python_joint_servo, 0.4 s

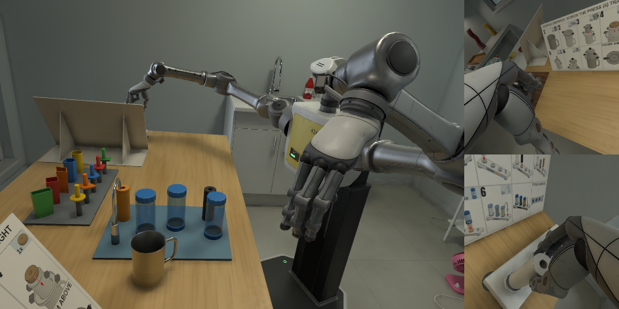R joints 59 91 -51 67 102 -61 -10, 632 -719 159, 0 1 -100, 100 1 0, 32, tips 14 25 134, 25 73 135, 7 73 135, -11 46 60. L joints 85 93 -52 93 81 -91 44, 608 567 366, 0 0 -100, -91 -42 0, 104, tips 9 10 133, 25 -112 135, 6 -113 135, -11 -113 131. Torso joints 625. Base. Camera 908 854 601, -44 -81 -39, -89 44 10
right.servo_j([1.036, 1.593, -0.892, 1.175, 1.784, -1.071, -0.167])
right.gripper.move(0.032)
right.move_thumb(0.014, 0.025, 0.134)
right.move_index(0.025, 0.073, 0.135)
right.move_middle(0.007, 0.073, 0.135)
right.move_ring(-0.011, 0.046, 0.060)
left.servo_j([1.488, 1.624, -0.916, 1.620, 1.414, -1.586, 0.769])
left.gripper.move(0.104)
left.move_thumb(0.009, 0.010, 0.133)
left.move_index(0.025, -0.112, 0.135)
left.move_middle(0.006, -0.113, 0.135)
left.move_ring(-0.011, -0.113, 0.131)
torso.move(0.625)
base.move(0.000, 0.000, 0.000)

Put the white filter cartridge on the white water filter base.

right.servo_j([1.014, 1.593, -0.893, 1.185, 1.787, -1.047, -0.165])
right.gripper.move(0.017)
right.move_thumb(0.009, 0.042, 0.130)
right.move_index(0.025, 0.063, 0.132)
right.move_middle(0.007, 0.066, 0.133)
right.move_ring(-0.011, 0.047, 0.060)
